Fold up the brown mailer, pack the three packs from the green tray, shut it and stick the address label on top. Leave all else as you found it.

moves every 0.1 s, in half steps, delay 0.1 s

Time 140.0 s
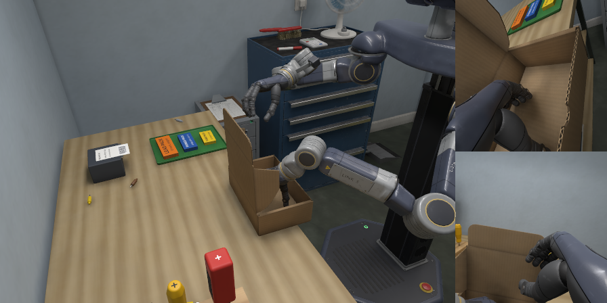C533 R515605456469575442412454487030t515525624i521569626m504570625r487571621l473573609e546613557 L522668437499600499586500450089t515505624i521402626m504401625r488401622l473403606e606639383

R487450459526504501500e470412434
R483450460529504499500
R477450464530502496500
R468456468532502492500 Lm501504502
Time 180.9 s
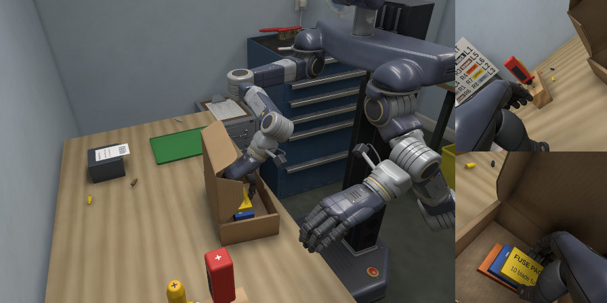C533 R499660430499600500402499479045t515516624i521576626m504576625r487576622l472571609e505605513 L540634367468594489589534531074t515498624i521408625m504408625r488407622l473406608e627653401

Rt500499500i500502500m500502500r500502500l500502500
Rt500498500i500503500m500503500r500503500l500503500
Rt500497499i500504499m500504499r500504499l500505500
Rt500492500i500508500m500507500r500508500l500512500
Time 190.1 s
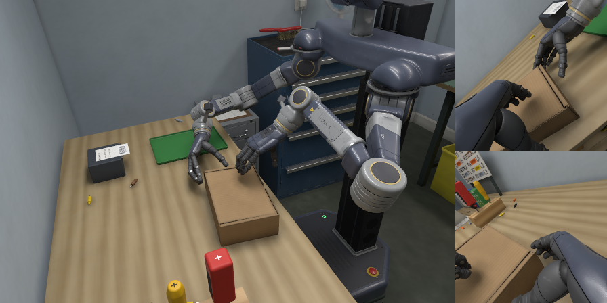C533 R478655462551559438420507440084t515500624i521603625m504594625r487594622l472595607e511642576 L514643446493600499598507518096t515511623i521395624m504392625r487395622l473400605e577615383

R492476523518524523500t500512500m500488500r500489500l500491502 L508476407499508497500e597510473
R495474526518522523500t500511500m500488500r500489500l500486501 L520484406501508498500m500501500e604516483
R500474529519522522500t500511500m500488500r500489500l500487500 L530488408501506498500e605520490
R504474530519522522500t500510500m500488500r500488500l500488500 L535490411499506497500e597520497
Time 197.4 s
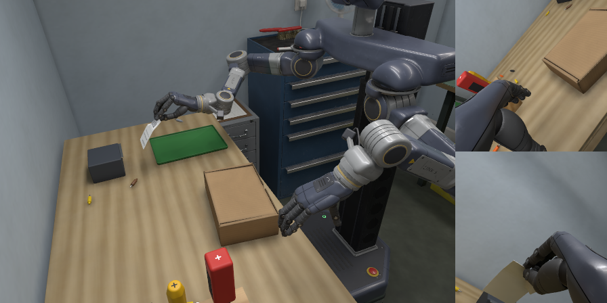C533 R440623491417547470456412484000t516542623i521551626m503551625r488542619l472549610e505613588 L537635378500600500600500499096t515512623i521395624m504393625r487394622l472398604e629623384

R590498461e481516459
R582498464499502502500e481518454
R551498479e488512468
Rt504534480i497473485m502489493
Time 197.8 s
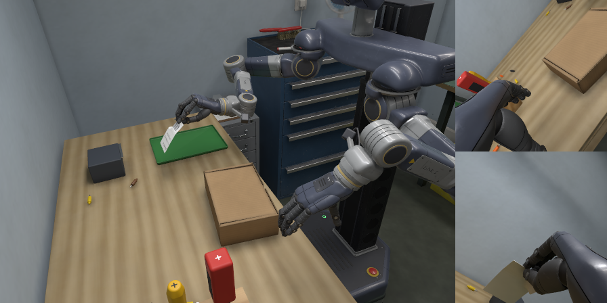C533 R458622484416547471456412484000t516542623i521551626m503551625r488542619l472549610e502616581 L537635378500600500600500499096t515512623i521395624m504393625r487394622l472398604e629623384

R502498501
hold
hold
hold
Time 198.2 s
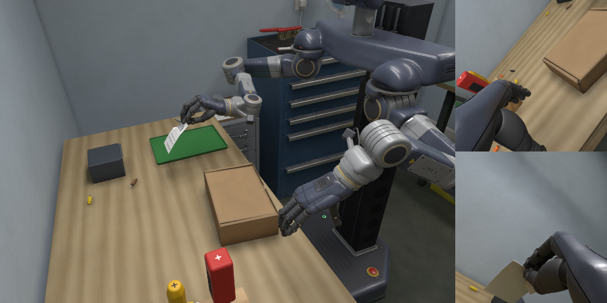C533 R459622483416547471456411484000t515542623i521551626m504552625r488542619l472549610e502616580 L537635378500600500600500499096t515512623i521395624m504393625r487394622l472398604e629623384

B498503499
B494512495
B487525490
R508496497500500500500 L508500497502500501500 B481538485
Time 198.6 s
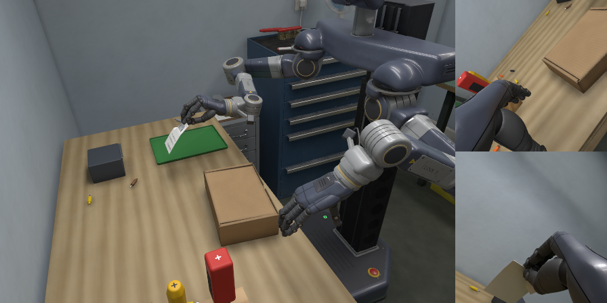C533 R460622483416547472456412485000t515542623i521551626m504552625r488542619l472549610e507616578 L537634377500600499600500498096t515512623i521395624m504393625r487394622l472398604e631623380

R509496493 B477546482
B475551480
B474551479
B476548480
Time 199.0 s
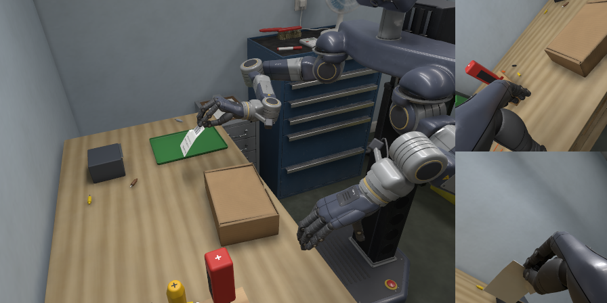C533 R477622474415547476455412487000t515542623i521551626m504552625r488542619l472549610e529616567 L548634364500600500600500492096t515512623i521395624m504393625r487394622l472398604e641623361

R499500504 L499498504 B479541483
B484531487
B490519492
hold
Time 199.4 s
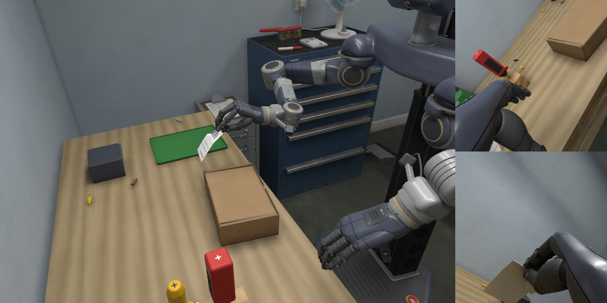C533 R489622467414547481455412489000t515542623i521551626m504552625r488542619l472549610e543616559 L554635353499600501599501488096t515512623i521395624m504393625r487394622l472398604e646623349

hold
hold
hold
hold
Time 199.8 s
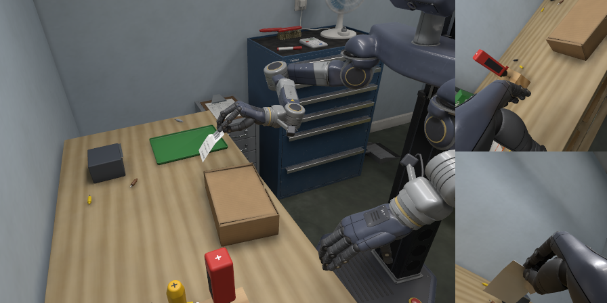C533 R488623468414547481454412490000t515542623i521551626m504552625r488542619l472549610e543616559 L553634354500600500599500487096t515512623i521395624m504393625r487394622l472398604e646623349

hold
hold
hold
R509500486 L478496518499514497500
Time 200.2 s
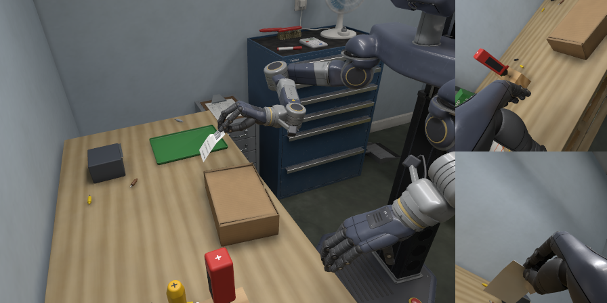C533 R489622467414547481454412490000t515542623i521551626m504552625r488542619l472549610e543616559 L554635353500600500599500487096t515512623i521395624m504393625r487394622l472398604e646623349

R516498469t504533481i497472485 L455496532499530496500
R518500462 L446496538499534496500
R518500464e482506457 L446496538497534495500
R519498464e482502457 L448494538497534495500
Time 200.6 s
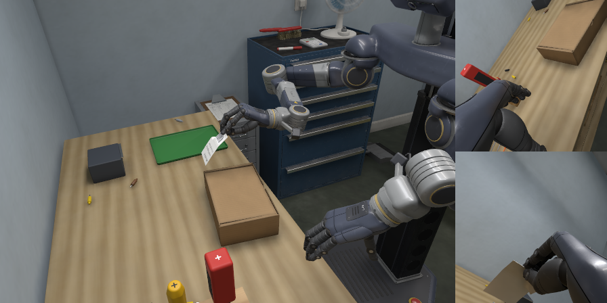C533 R492622460414547481454412490000t515542623i521550626m504552625r488542619l472549610e539618550 L544634360503600499594497467096t515512623i521395624m504393625r487394622l472398604e632619346

R519498464e484504455 L448494538499534496500
R519500464e486506456 L449496537499534496500
R518500464e488508457 L449496537497534495500
R518500464e489506455 L448496538497534495500
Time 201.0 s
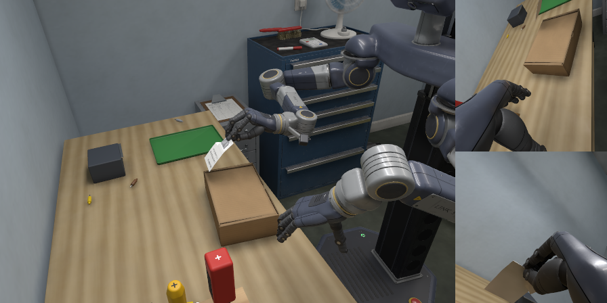C533 R496622452414547481454412490000t515542623i521550626m504552625r488542619l472549610e536619540 L532633367507600497582493443096t515512623i521395624m504393625r487394622l472398604e615614346

R517498465e491504455 L446494540499534496500
R519498464e493504456 L448496538499534496500
R519500464e495506455 L450500539497534495500
R518500464e496504453 L450504539497534495500
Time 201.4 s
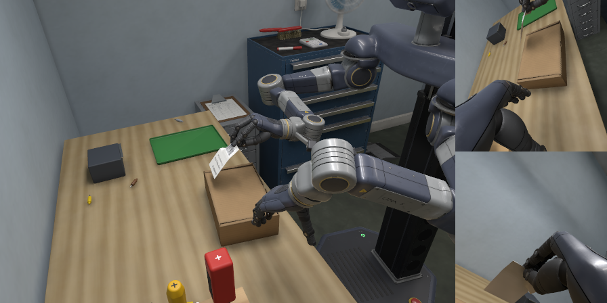C533 R499622443414547481454412490000t515542623i521550626m504552625r488542619l472549610e534620530 L520633375510599494564489424096t515512623i521395624m504393625r487394622l472398604e597609352

R516502463 L450506541499534496500
R513504464 L452510542499534496500
R511506466 L454514540497534495500
R500512473 L454518540497534497500
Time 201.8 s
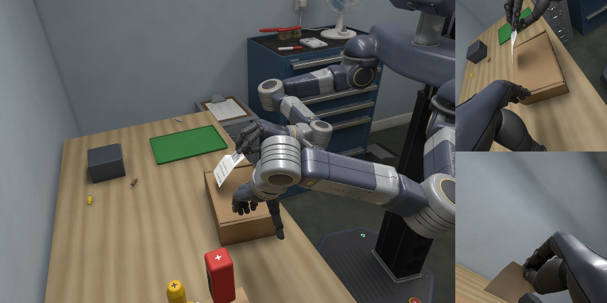C533 R502623435414547481454412490000t515542623i521550626m504552625r488542619l472549610e534622521 L509635384512599490541486410096t515512623i521395624m504393625r487394622l472398604e581605362

R489518482 L459518538499532497500
R490514493 L476512524499518497500
L495502509498506499500
L504498501
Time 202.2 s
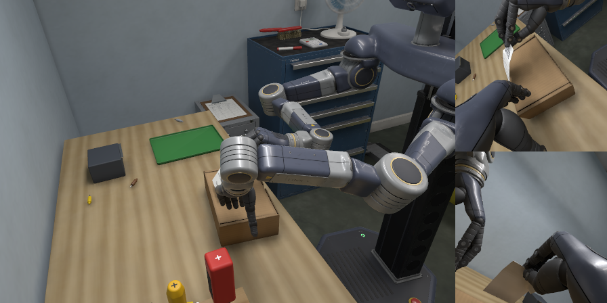C533 R500627431414547481454412490000t515542623i521550626m504552625r488542619l472549610e535623519 L501639389513598487523484404096t515512623i521395624m504393625r487393622l472398604e572603371

hold
hold
hold
hold
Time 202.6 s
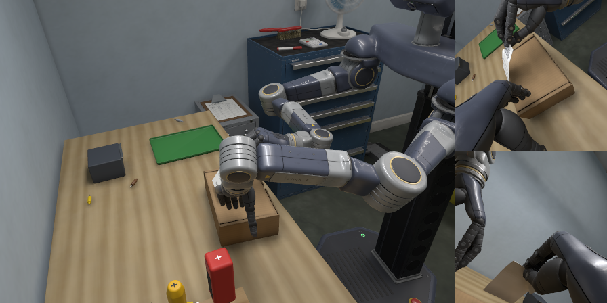C533 R501626431414547481454412490000t515542623i521550626m504552625r488542619l472549610e535623519 L502639389512598487523484404096t515512623i521395624m504393625r487393622l472398604e572603371

R501498503 L503498503
hold
L503498503
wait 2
R508514502500504500500e502502488
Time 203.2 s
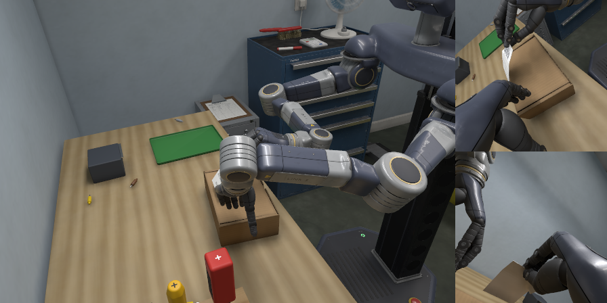C533 R500626431414547481454412490000t515542623i521550626m504552625r488542619l472549610e535623519 L502639389512598487523484404096t515512623i521395624m504393625r487393622l472398604e572603371

R514530502500506500500
R511530499
R506526500
R513528504
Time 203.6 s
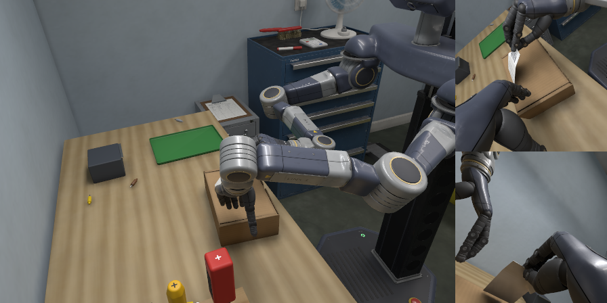C533 R502633431413547483454412491000t515542623i521550626m504552625r488542619l472549610e536626517 L502639389512598487523484404096t515512623i521395624m504393625r487393622l472398604e572603371

R523532507t504532482i497472484m501487493 L501500509
R527536508 L494504538
R523536507e508518496 L485508569e482502526
R519536506e506514495 L483510583e478502531
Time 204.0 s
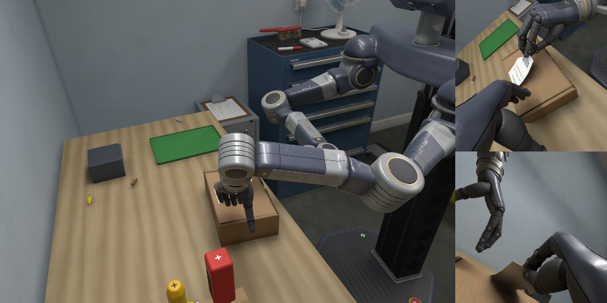C533 R507641432413547483454412491000t515542623i521550625m507552625r488542619l472549610e537630517 L500640397512598487523484404096t515512623i521395624m504393625r487393622l472398604e570604374

R515534505t504533482m498488493e508516496 L482512585e477506535
R510520503e505510497 L483518581500498500500
L486522573
R499504502 L492524546
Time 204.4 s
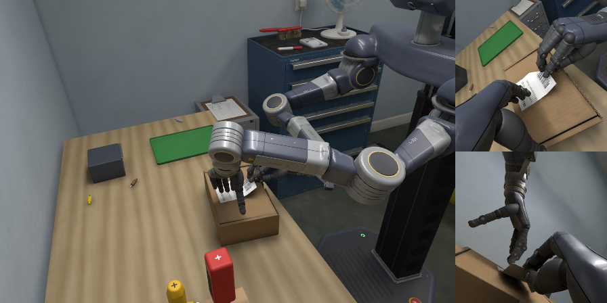C533 R509645432413546483455411491000t514542623i521550625m503553625r488543619l472549610e538632516 L496644414513598487524484404096t515512623i521395624m504393625r487393622l472398604e565605381

Rt506533482i497473485m502486492r501498499 L497524516
L502522501
Rt504525488i498479490m502489494 L503520499
Rt501509497i499492497m503496498r499500500 L503516499
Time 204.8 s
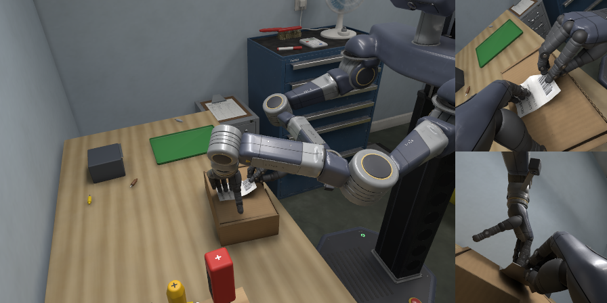C533 R509645432413546483455411491000t515542623i521550626m501552625r489543619l472549610e538632516 L495648416512599488524485404096t515512623i521395624m505394625r487393622l472398604e565608381

Rt499499500i499500500m502501500r499501500l500501500
Rt499498500i500502500m501503500r499503500l500503500
Rt499496500i500503500m500504500r499505501l500504500 Lm499499501
Rt499495500i500503500m500505500r500505500l499505500
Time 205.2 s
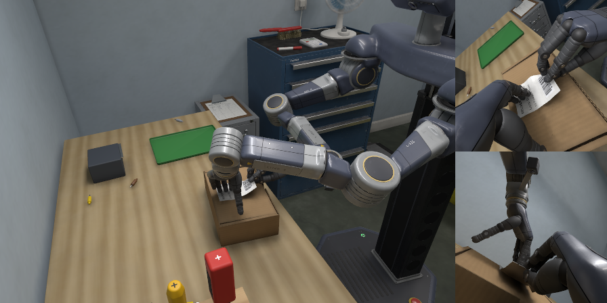C533 R509645432413547483454412491000t515539623i521552626m503555625r488546619l473551609e538632516 L495648416511599489524487404096t515512623i521395624m505394625r487393622l472398604e565609381

Rt499490500i500514500m500508500r499517502l499513501 Lm498499501
Rt500489501i500517499r499514501l500510500
Rt500489501i501513500m501504500r500512502
Rt500492501i501503499r501505501l501504499
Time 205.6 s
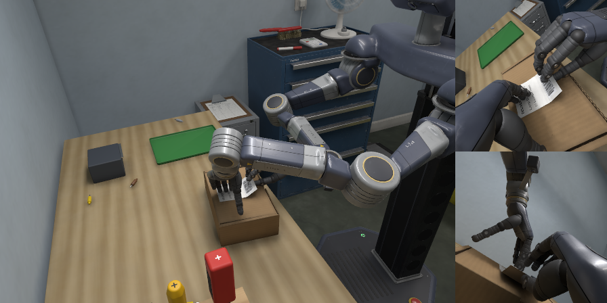C533 R509645433413547483454412491020t515529624i521565625m503562625r487561621l472562610e538632516 L495648416511599489524487404096t515512623i521395624m505394625r487393622l472398604e565609381

Ri500497500
Lm498498502
Lm497498502
Rt499500501
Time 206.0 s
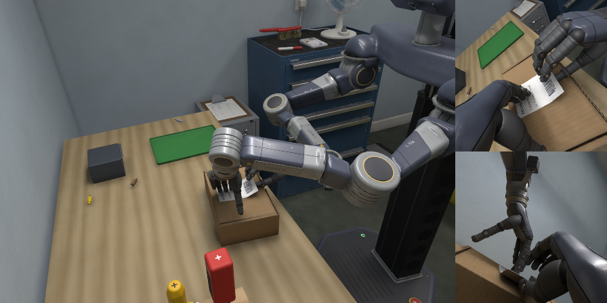C533 R509645433413547483454412491023t515524624i521563625m504562625r488563622l473565609e538632516 L495648417511599489524487404096t515512623i521395624m505395626r487393622l472398604e565609381

R501500503t499498500i500503500m500503500r500504500l500504500
R513502504t499499500 Lm497497500
R527504506t499496500i500506500m500506500r500506500l500506500
R545502510
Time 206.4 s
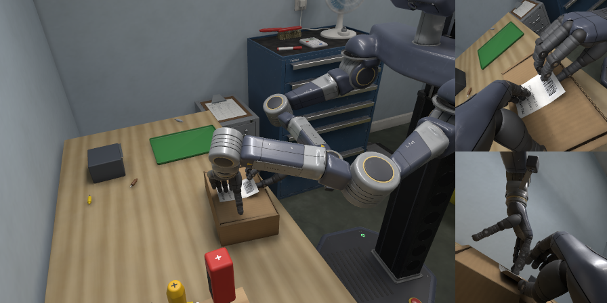C533 R511646433413547484454412491029t515522625i521566625m504566625r488567622l473569609e539633516 L495648417511599490523487404096t515512623i521395624m505393626r487393622l472398604e565609381

R560500516t500496499i500505500m500505500r500504500l500504500e519538506 L503512499
R550490543499498497500t500487499i500511500m500511500r500511500l500510500e528556546
R519480573499500496500t500482499i500517500m500517500r500517500l500517500e530550587 L499512502
R499476585502498494500t500489500r500513500e520520598 L491510522m497501500
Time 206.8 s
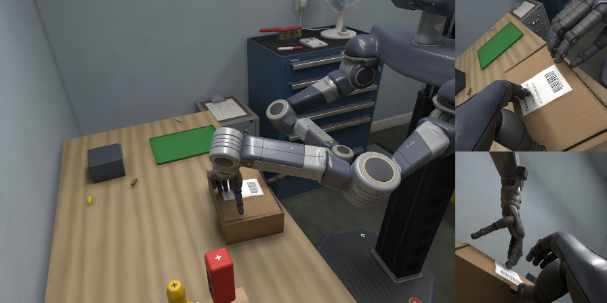C533 R520644442414548483453412491051t515512624i521577626m504577625r488578622l473580610e544643525 L495648417511599489523487404096t515512623i521395624m504392625r487393622l472398604e565609381

R490478587501498496500t500496500r500508500e509490599 L484508537m497501500
R485480588501498496500e509474599 L493508508
R485482581501500496500e513470594 L505508470m498494500
R493490548501500498500 L509508465m499495500
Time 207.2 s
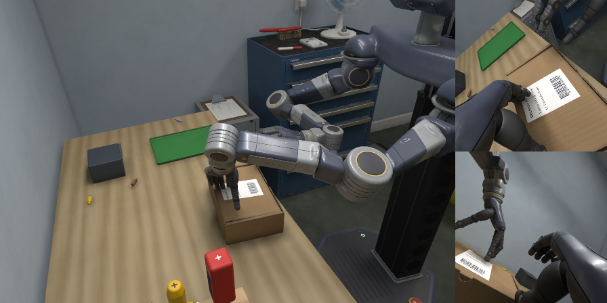C533 R517640461416551482450414489063t515507624i521586625m504586625r488586622l473588609e546638547 L494648419511599489523486404096t515512623i521395624m503390624r487393622l472398603e564608383

Lm499502501
Lm500506502
Lm500509503
Lm500511503
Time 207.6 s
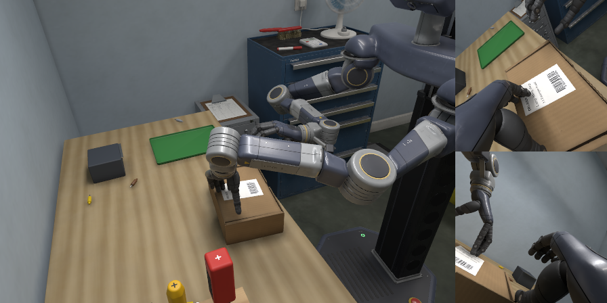C533 R517639463416551482450414489063t515508624i521586625m504586625r488586622l473588609e547638549 L494648417511599489523486404096t515512623i521395624m503386624r487393622l472398603e564608382

Lm500512503
R501500498 L504506493m501514503l500498499
R501500496 Lm501515503
Lm501515503
Lm501512502
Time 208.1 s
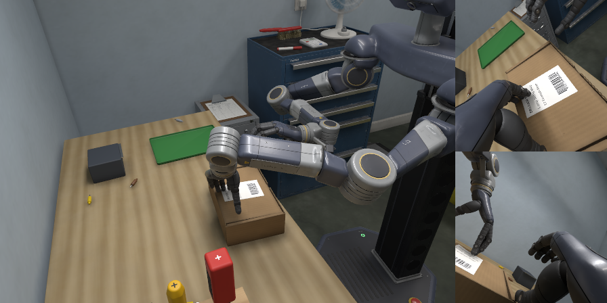C533 R517640463416551482450414489063t515508624i521586625m504586625r488586622l473588609e546638549 L494648417511599489524486404096t515512623i521395624m504393625r487393622l472396602e564608382

hold
Lm500509501
R497494518501500498500 L506508481
R490486553501498496500 L511508457m500507501
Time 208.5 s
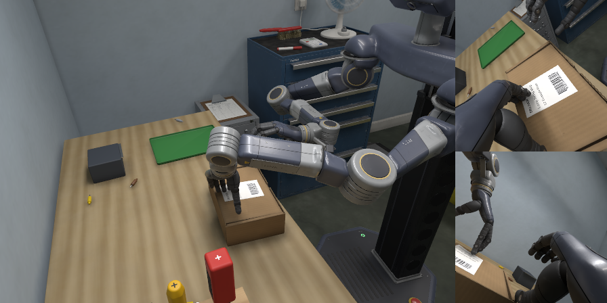C533 R516639464416552482450414489063t515508624i521586625m504586625r488586622l473588609e547637551 L494648416511599489524486404096t515512623i521395624m504397625r487393622l472396602e565608382

R490488560e523462574 L522502455m500505501
R497494530 L534496479
R501498504 L540498498m499501501e523506467
L541506504m500496500
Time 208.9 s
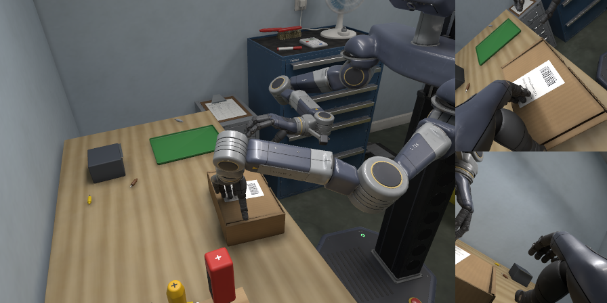C533 R514638472417553481449415488063t515508624i521586625m504586625r488586622l473588609e550632561 L500647411512598487524485404096t515512623i521395624m504401626r487393622l472396602e569610375

L530510520m500493499
L508510540m501492499
L494508555m501491499
L490508560m501489499
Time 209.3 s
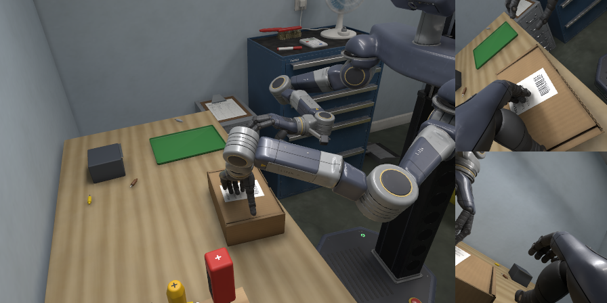C533 R515637472417553481449415488063t515508624i521586625m504586625r488586622l473588609e550632561 L502648418512599488524485404096t515512623i521395624m504400625r487393622l472396602e570612375

L502504549m500489499
L524496530m500488499e503500497
L539498516m500490500e514504481
L545508510m500497500e520514477
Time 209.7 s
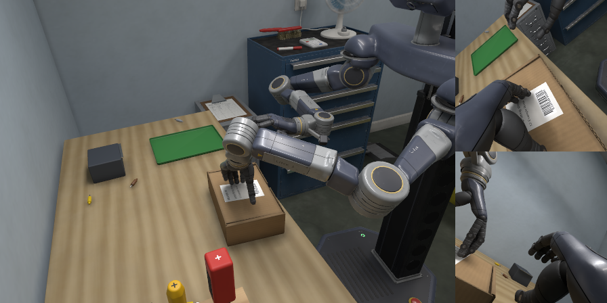C533 R514638472417553481449415488063t515508624i521586625m504586625r488586622l473588609e550632561 L506648426512598487524484404096t515512623i521395624m504388624r487393622l472396602e570612375

L538510493m500504501e522514475
L526510464m501507501
L517508445m502510502
L515506438m501512502
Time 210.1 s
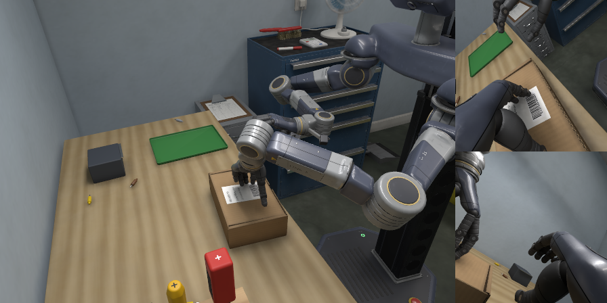C533 R515638472417553481449415488063t515508624i521586625m504586625r488586622l473588609e550632561 L512648420511599488524486404096t515512623i521395624m504386623r487393622l472396602e575615369

L512494447m500513503
L508474467m500513503
L511456478497492501500m500509502
L524452478501480504500m500499500e531480468
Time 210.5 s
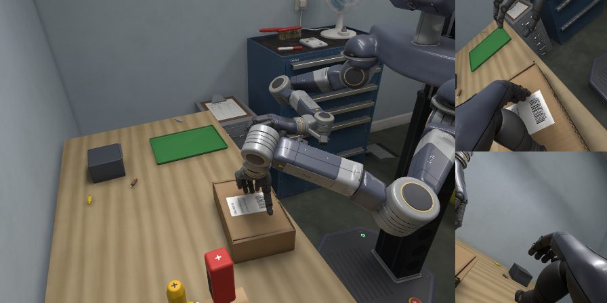C533 R514638472417553481449415488063t515508624i521586625m504586625r488586622l473588609e550632561 L514644412512599488526485405096t515512623i521395624m505399626r487393622l472396602e579613365

L536456471503470505500m500495499e549490457
L542460467504468508500
L543466463504468508500
L543472463503468505500
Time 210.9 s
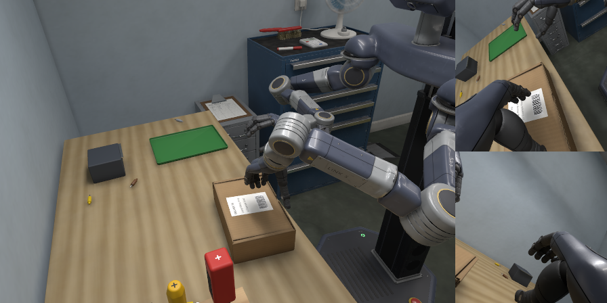C533 R515638472417553481449415488063t515508624i521586625m504586625r488586622l473588609e550632561 L522635405509599492549489413096t515512623i521395624m504394625r487393622l472396602e591613355

L545476464503468505500
L547482462504468508500
L548486460504468508500e573510472
L548488460504468508500
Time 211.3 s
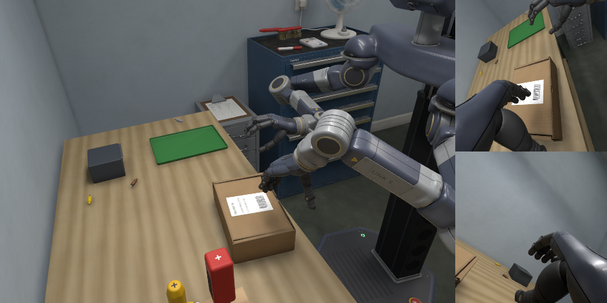C533 R514638472417553481449415488063t515508624i521586625m504586625r488586622l473588609e550632561 L532631397505600497569495428096t515512623i521395624m504394625r487393622l472396602e607615349

L548488460502468507500
L548490460503468505500
L539492470503476505500
L519496487501488503500
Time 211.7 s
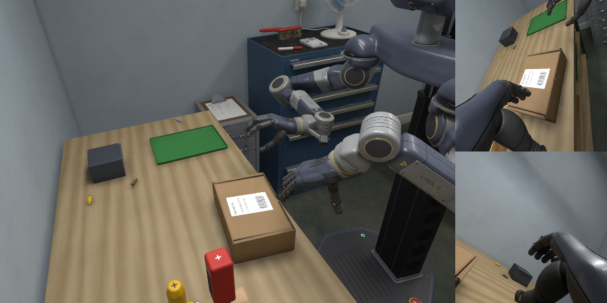C533 R515638472417553481449415488063t515508624i521586625m504586625r488586622l473588609e550632561 L542629389500600500584500445096t515512623i521395624m504394625r487393622l472396602e622619346

hold
hold
hold
hold
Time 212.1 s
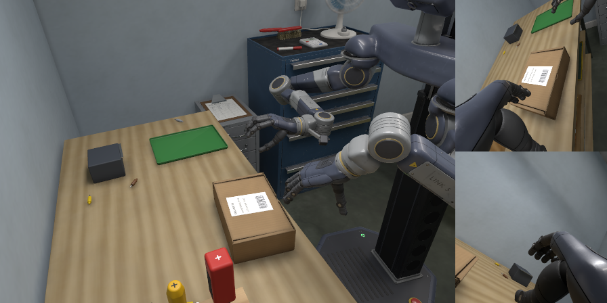C533 R514638472417553481449415488063t515508624i521586625m504586625r488586622l473588609e550632561 L542629388500600500585500447096t515512623i521395624m504394625r487393622l472396602e622619346

hold
R503498503 L504498501
hold
R501498503 L502498501
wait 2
L485506516499514497500
L468516530497528495500
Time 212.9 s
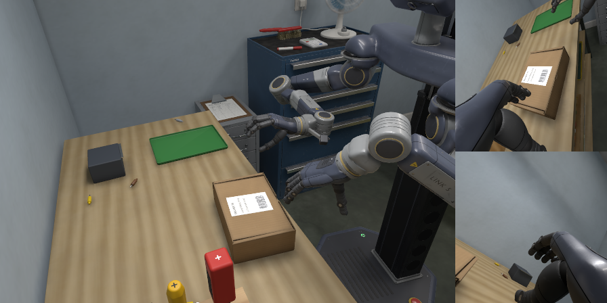C533 R515637472417553481449415488063t515508624i521586625m504586625r488586622l473588609e550632561 L542629388500600500584500445096t515512623i521395624m504394625r487393622l472396602e620618346

L460520536496532492500e436486510
L460518536496532492500
L462518536496532492500
L463518537498532493500
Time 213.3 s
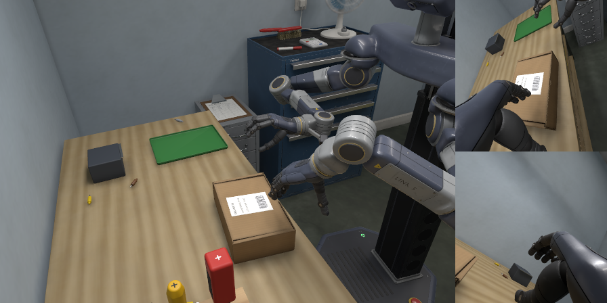C533 R514637472417553482449415488063t515508624i521586625m504586625r488586622l473588609e550632561 L533633396506600496567493426096t515512623i521395624m504394625r487393622l472396602e606616349

L463520537497532495500
L464520535495532494500
L466524536495532494500
L470526537495532494500
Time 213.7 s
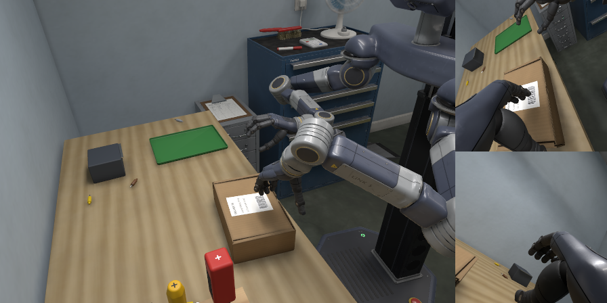C533 R514637472417553482449415488063t515508624i521586625m504586625r488586622l473588609e550632561 L524638403510599492547488412096t515512623i521395624m504394625r487393622l472396602e591615356

L476532537496532492500e448490534
L481534534498530493500e456496533
L490534520499518497500
L498534506
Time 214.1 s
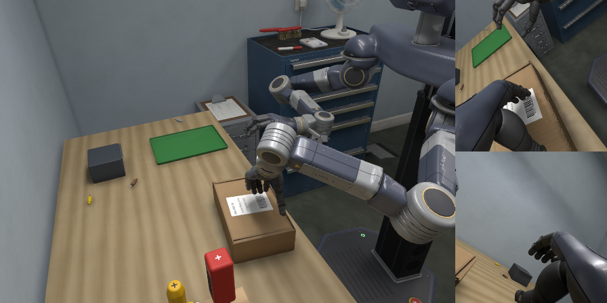C533 R514637472417553481449415488063t515508624i521586625m504586625r488586622l473588609e550632561 L519646410513598487525484404096t515512623i521395624m504394625r487393622l472396602e582615362

L502522501
L504508499m499499500
L503494499
L502478492m500498501
